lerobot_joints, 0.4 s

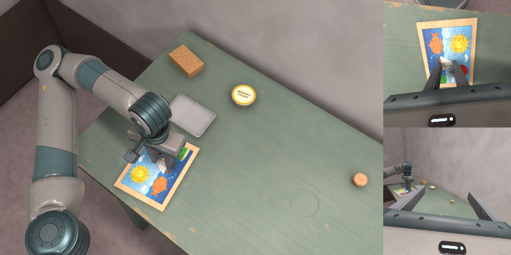R joints 74 30 -22 85 -62 75 -34, 659 -112 322, 6 100 -7, 100 -6 4, 128. L joints 91 95 -64 141 -69 106 -72, 296 446 19, 0 0 -100, -85 52 0, 32. Torso joints 463. Camera 354 32 995, 3 46 -89, 99 -12 -3
{"right_j1.pos": 73.5, "right_j2.pos": 30.4, "right_j3.pos": -22.2, "right_j4.pos": 84.8, "right_j5.pos": -61.7, "right_j6.pos": 75.3, "right_j7.pos": -33.7, "right_grip.pos": 100, "left_j1.pos": 91.3, "left_j2.pos": 94.9, "left_j3.pos": -64.4, "left_j4.pos": 141.4, "left_j5.pos": -68.6, "left_j6.pos": 106.3, "left_j7.pos": -71.8, "left_grip.pos": 25, "t1.pos": 462.9}

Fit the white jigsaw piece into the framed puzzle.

{"right_j1.pos": 73.6, "right_j2.pos": 30.4, "right_j3.pos": -22.2, "right_j4.pos": 84.8, "right_j5.pos": -61.7, "right_j6.pos": 75.3, "right_j7.pos": -33.7, "right_grip.pos": 100, "left_j1.pos": 91.8, "left_j2.pos": 94.4, "left_j3.pos": -63.6, "left_j4.pos": 140.9, "left_j5.pos": -67.5, "left_j6.pos": 107.4, "left_j7.pos": -71.3, "left_grip.pos": 25, "t1.pos": 462.9}
